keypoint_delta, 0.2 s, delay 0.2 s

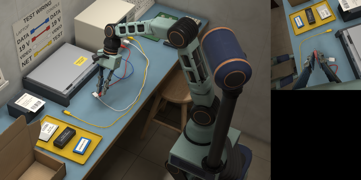R -103 1301 1413, -19 93 -31, -85 0 53, 12. Base. Camera 1412, 2 68 74, 100 -4 0

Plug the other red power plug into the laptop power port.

R559500504457500526489500526 B500500500
